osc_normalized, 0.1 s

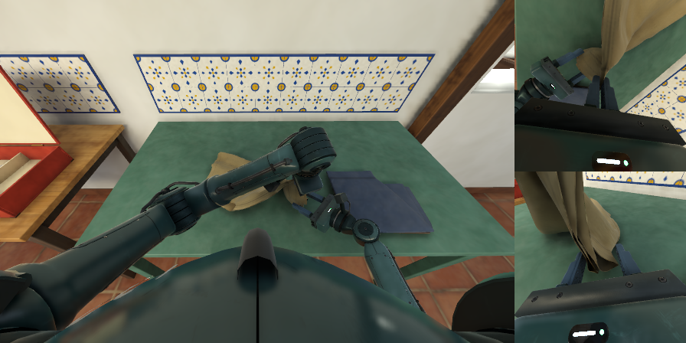R 445 -154 859, 69 66 -29, 72 -68 16, 55. L 424 -112 998, 43 -9 -90, 87 29 39, 5. Base. Head 0 48. Camera 108 0 1381, 67 0 -74, 0 -100 0

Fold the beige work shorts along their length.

[0.000, 0.000, 0.000, 0.000, 0.000, 0.000, 0.21, 0.000, 0.000, 0.000, 0.000, 0.000, 0.000, 1.00, 0.000, 0.000, 0.000, 0.000, 0.000]
